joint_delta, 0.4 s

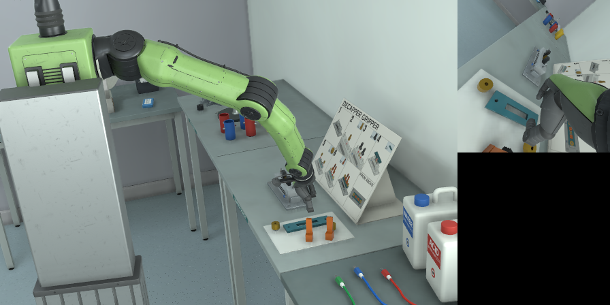R joints -51 63 69 8 54, 173 -622 61, -8 -25 -97, 100 0 -8, 29, tips 16 16 107, 16 78 107, 6 44 74, -10 40 66. Torso joints 922. Base. Camera -1482 -344 979, 92 -3 -39, -7 -99 -10

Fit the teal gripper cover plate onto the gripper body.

R538460425636384501t500500500i500500500m500500500r500500500 B500500500
